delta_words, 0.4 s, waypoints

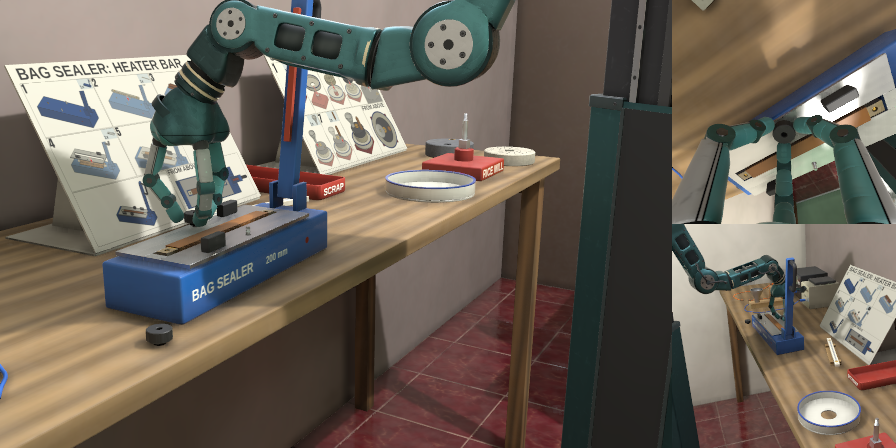R -185 241 961, 0 100 0, 100 0 -4, 27, tips 0 -22 152, 19 11 152, -18 11 152. Base. Camera 326, 0 26 97, 100 0 0

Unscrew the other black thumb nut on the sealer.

R down 1 ccw 18 close 19t500506498i492495496m507496497 B500500500
